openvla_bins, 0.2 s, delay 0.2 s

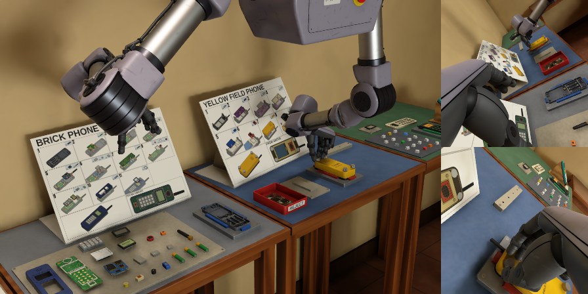R 329 29 1851, 4 93 36, 69 -28 66, 19, tips 15 30 125, 22 63 125, 5 63 125, -12 41 59, -27 39 53. L -209 -20 1387, 17 88 45, -64 45 -63, 96, tips 15 12 123, 26 -105 124, 5 -106 125, -16 -106 122, -40 -102 103. Base. Camera 767, -3 -93 -36

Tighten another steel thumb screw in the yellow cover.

128 128 127 125 54 98 52 128 128 128 128 128 128 128 128 128 128 128 130 128 128 128 128 128 128 128 128 128 255 128 128 128 128 128 128 128 128 128 128 128 128 128 128 128 128 128 128
